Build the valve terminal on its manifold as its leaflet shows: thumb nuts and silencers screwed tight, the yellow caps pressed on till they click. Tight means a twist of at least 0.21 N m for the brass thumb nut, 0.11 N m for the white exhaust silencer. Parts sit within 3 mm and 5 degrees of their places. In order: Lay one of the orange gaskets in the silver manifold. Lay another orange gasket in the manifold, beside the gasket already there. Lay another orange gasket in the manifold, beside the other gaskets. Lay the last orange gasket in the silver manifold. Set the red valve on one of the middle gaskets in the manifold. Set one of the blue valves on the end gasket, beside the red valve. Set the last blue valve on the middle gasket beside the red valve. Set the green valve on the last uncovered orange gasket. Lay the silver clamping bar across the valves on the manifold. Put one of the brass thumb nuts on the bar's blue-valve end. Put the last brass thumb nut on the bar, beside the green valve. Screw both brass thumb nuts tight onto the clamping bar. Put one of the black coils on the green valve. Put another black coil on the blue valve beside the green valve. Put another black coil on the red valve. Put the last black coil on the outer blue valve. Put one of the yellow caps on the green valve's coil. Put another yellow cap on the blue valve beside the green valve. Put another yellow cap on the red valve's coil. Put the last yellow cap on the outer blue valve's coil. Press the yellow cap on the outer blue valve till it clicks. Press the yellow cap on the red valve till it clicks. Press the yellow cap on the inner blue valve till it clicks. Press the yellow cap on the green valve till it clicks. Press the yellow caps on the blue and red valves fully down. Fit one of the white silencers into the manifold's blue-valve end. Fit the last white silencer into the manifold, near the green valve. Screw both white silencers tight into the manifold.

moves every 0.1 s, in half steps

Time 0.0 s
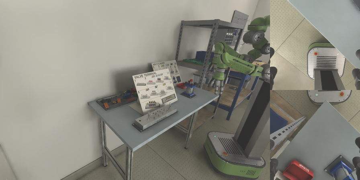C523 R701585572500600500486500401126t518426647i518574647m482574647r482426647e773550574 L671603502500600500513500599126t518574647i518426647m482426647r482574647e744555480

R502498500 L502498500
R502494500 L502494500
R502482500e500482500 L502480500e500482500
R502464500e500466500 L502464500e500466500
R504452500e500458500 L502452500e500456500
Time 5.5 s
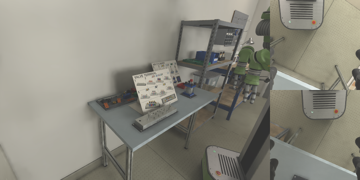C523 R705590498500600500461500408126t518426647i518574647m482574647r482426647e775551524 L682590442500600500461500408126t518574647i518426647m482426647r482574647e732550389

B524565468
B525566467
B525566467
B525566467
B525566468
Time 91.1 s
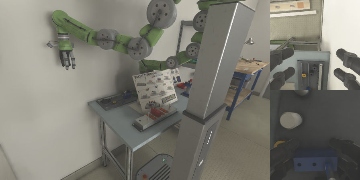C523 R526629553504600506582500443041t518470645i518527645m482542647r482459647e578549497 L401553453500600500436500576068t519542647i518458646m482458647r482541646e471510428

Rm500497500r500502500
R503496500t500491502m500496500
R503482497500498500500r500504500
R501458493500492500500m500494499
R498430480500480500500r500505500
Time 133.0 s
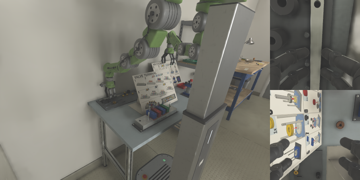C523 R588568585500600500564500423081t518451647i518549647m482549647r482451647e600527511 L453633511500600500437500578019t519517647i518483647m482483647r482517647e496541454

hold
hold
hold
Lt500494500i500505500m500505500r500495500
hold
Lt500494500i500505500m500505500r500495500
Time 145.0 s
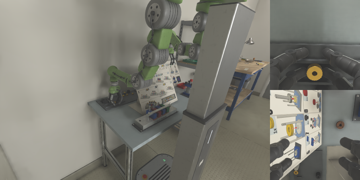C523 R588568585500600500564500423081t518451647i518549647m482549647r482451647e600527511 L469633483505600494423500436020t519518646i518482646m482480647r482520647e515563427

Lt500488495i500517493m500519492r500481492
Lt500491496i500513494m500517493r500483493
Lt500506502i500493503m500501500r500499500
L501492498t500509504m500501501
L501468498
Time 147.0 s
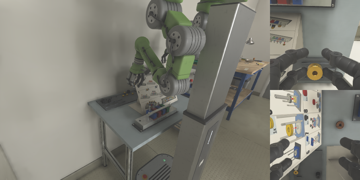C523 R588568585500600500564500423081t518451647i518549647m482549647r482451647e600527512 L508581448489598513423500436020t519518646i518482647m482481647r482520647e546550380

L579576418491500489500m500508497
L574580421486500488500
L571582424483500486500r500492497
L568578429483500486500r500491497
L557564438485500487500m500509497
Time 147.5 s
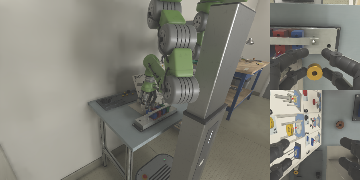C523 R588568585500600500564500423081t518451647i518549647m482549647r482451647e600527512 L527603427499600500423499437020t519518646i518482647m482480647r482519647e542544353

L544548454487500487500
L525526474492500491500
L509508492
Lm500510497r500490497
hold
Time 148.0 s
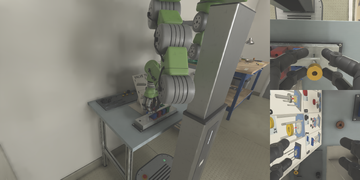C523 R588568585500600500564500423081t518451647i518549647m482549647r482451647e600527512 L532608423504600495423500436020t519518646i518482647m482481647r482519647e537543349

hold
hold
Lm500511497r500489497
L500500500
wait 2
Lm500512496
Lr500488496
L501504498
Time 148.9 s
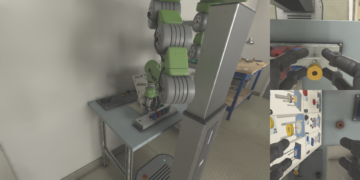C523 R588568585500600500564500423081t518451647i518549647m482549647r482451647e600527512 L532608423505600495423500436020t519518646i518482647m482481647r482519647e538543350

L501512498
L501514498498500499500
L501512498m500513496
L500508500r500487496
hold
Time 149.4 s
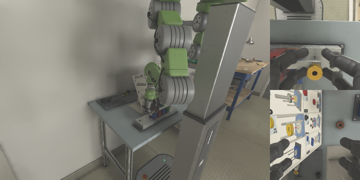C523 R588568585500600500564500423081t518451647i518549647m482549647r482451647e600527512 L532611423505600494423500436020t519518646i518482647m482481647r482519647e538544350

hold
hold
L500506497m500513495r500487495
L500510497500506500500m500514495r500486495
L494508495500546500500
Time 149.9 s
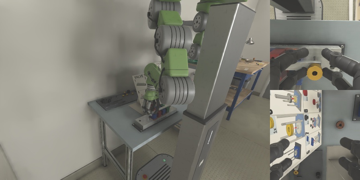C523 R588568585500600500564500423081t518451647i518549647m482549647r482451647e600527512 L532612423505600494422500437020t519518646i518482647m482481647r482519647e538544350

L488502493502590501500
L487500494502608501500
L484500497500612500500
L484500500500612500500m500514495
L485500503500612500500r500485495
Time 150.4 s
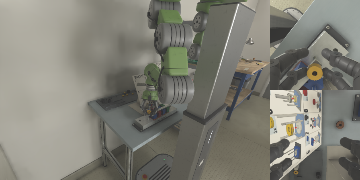C523 R587568585500600500564500423081t518451647i518549647m482549647r482451647e600527512 L528613422498600493404500530020t519518646i518482647m482481647r482519647e537543350

L486500507499612502500
L489500509502604501500
L493500505502566501500m500515495
Lr500485494e498512496
Le501514498
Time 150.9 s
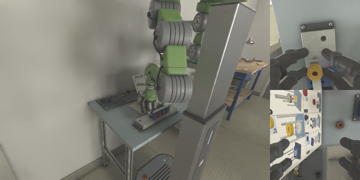C523 R588568585500600500564500423081t518451647i518549647m482549647r482451647e600527512 L525613424493600496448500585020t519518646i518482647m482481647r482519647e536542350

L501500498500500500500r500484494
Le503510500
hold
hold
L500500497500498500500t500503500i500497500m500512495r500487495
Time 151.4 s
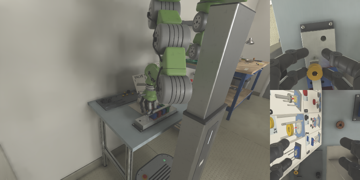C523 R587568585500600500564500423081t518451647i518549647m482549647r482451647e600527512 L525613424493600496448500585020t519518646i518482647m482481647r482519647e536543350

Lt500509500i500492500m500506496r500493496
Lt500509500i500491500m500504496r500496496
L500498500500502500500m500502497r500497496
Lt500503500m500501498r500498497
Lm500500499r500499499
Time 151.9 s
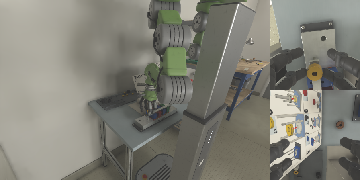C523 R587568585500600500564500423081t518451647i518549647m482549647r482451647e600527512 L525613424494600496448500585038t519527646i518473647m482479645r482520644e536543350

Lm500499499r500501500
Lm500498500r500502501
Lm500497501r500503501
Lm500496502r500505502
Lm500495502r500505502
L500500497r500504501
Lr500503501
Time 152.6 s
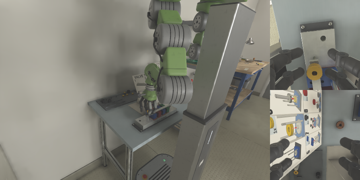C523 R588568585500600500564500423081t518451647i518549647m482549647r482451647e600527512 L525613424494600496448500585039t519528646i518473647m482474646r482525646e536543350

hold
hold
R501468498503500503500t500506500i500495500m500495500r500505500 L501480498500476500500
R503432497509500508500t500512500i500489500m500489500r500511500 L503464500501450498500
R502402494521500518500t500512500i500488500m500488500r500511500 L504472501501430498500
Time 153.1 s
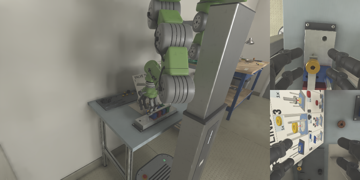C523 R587559585495600506564507423067t518459647i518542647m482543647r482457647e601524511 L526608424495600495428500569039t519528646i518473647m482473646r482528647e538543350

R499390492528502526500t500509500i500488500m500488500r500512500 L504488501501416498500
R472416484523504522500t500510500i500488500m500488500r500512500 L503494500501410498500
R438460477514506514500t500512500i500488500m500488500r500512500 L504496498501408498500
R414516472505512509500t500512500i500488500m500488500r500512500 L503498503503406500500
R402560467496522507500t500512500i500488500m500488500r500513500 L502498504503408500500
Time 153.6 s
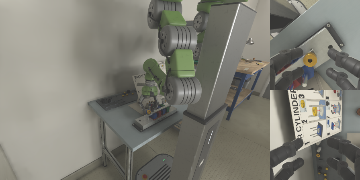C523 R573548580482596522555529421034t518476647i518525647m482525647r482474647e600527503 L527607425500600496401500489039t519528646i518473647m482473646r482528647e544545352

R399578462489542509500t500505498i500493498m500493498r500508498 L502498501502408501500
R401578456485562511500t500517494i500477491m500477491r500524491 L504496501502408501500
R404578453478572505500t500502500i500497500m500497500r500503500 L506498502503408500500
R406578453469576497500t500509497i500487496m500487496r500513496 L506496502503408500500
R403578457466576490500t500494503i500508504m500508504r500491504 L506496500502406501500
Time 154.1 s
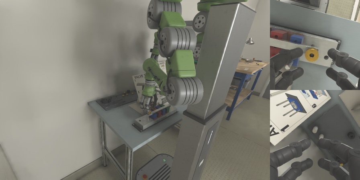C523 R546570568492599511496510401007t518488644i518510643m482510643r482490644e589540501 L528606425502600499446500416039t519528646i518473647m482473646r482528647e545545352

R399576465470568486500e433490530 L504498501500406503500e484492492
R396572475481546489500 L503498503500408503500
R394572487493524496500 L504496501502408501500
R404580493499512502500 L507496501502406501500
R420590496502506504500 L507498501499414502500
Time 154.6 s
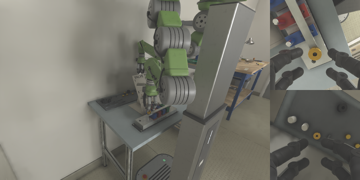C523 R518593563502600499466500406019t518482647i518517646m482518646r482482646e571541508 L529605426500600500531500405039t519528646i518473647m482473646r482528647e539544349

R454606498 L506498500499446502500
R487616500502502504500
R503602500
R504576501503500505500
R504540501
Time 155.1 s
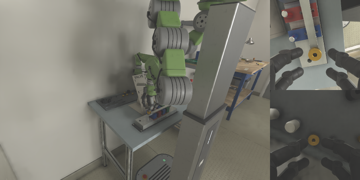C523 R514618562501600499465500406019t518482647i518517646m482518646r482482646e568545509 L529605426500600500545500411039t519528646i518473647m482473646r482528647e536544350

R503512500
hold
hold
R502498501
hold
hold
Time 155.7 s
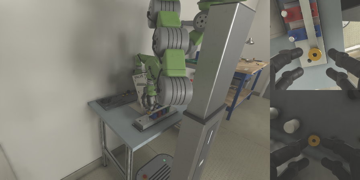C523 R514619562500600500465500406019t518482647i518517646m482518646r482482646e569546508 L529605426500600500545500411039t519528646i518473647m482473646r482528647e536544350

L504500501
hold
hold
L501498498
hold
